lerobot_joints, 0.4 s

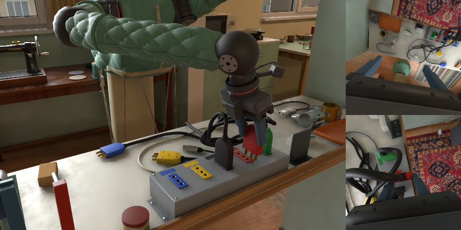R joints 92 27 -95 54 -69 79 115, 1045 -199 1026, 0 33 -94, 100 -1 0, 49. L joints 120 27 -96 69 -68 106 -136, 885 149 1426, 0 0 -100, 0 -100 0, 110. Torso joints 688. Camera 1478 -676 1338, -79 48 -39, 52 85 -1
{"right_j1.pos": 92.0, "right_j2.pos": 27.4, "right_j3.pos": -94.8, "right_j4.pos": 54.5, "right_j5.pos": -69.4, "right_j6.pos": 78.8, "right_j7.pos": 115.1, "right_grip.pos": 45, "left_j1.pos": 120.4, "left_j2.pos": 27.1, "left_j3.pos": -95.9, "left_j4.pos": 69.4, "left_j5.pos": -67.6, "left_j6.pos": 106.5, "left_j7.pos": -135.7, "left_grip.pos": 100, "t1.pos": 688.5}

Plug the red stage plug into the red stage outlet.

{"right_j1.pos": 92.8, "right_j2.pos": 30.4, "right_j3.pos": -96.3, "right_j4.pos": 62.6, "right_j5.pos": -69.1, "right_j6.pos": 76.4, "right_j7.pos": 119.7, "right_grip.pos": 36, "left_j1.pos": 120.4, "left_j2.pos": 27.0, "left_j3.pos": -95.9, "left_j4.pos": 69.3, "left_j5.pos": -67.6, "left_j6.pos": 106.5, "left_j7.pos": -135.9, "left_grip.pos": 100, "t1.pos": 687.6}
